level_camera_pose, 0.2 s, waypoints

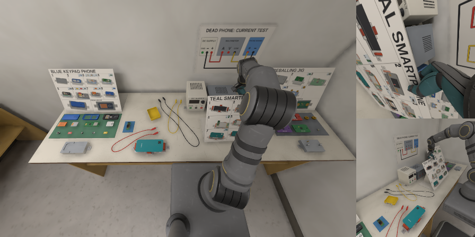R 366 493 478, 52 75 -41, -4 50 86, 0, tips 13 32 104, 16 42 105, 4 44 104. Base. Camera 737, 0 82 57, 100 0 0
R591623370552575459496550586000t500500500i500500500m500500500 B500500500

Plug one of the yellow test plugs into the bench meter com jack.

R591623369t502518493i500486494m500496498
